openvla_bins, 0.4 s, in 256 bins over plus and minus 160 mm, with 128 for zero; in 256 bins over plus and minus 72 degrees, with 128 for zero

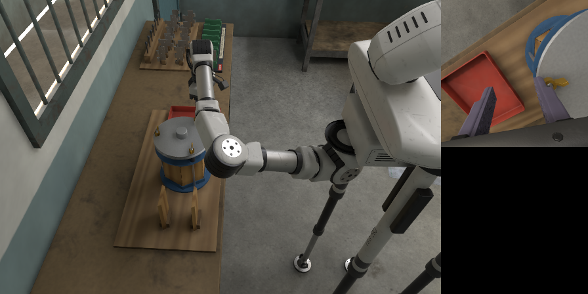R -60 -136 1187, -1 69 72, -37 67 -65, 50. Camera 1829, 1 -68 -73

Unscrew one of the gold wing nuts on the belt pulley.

107 131 124 128 135 135 115
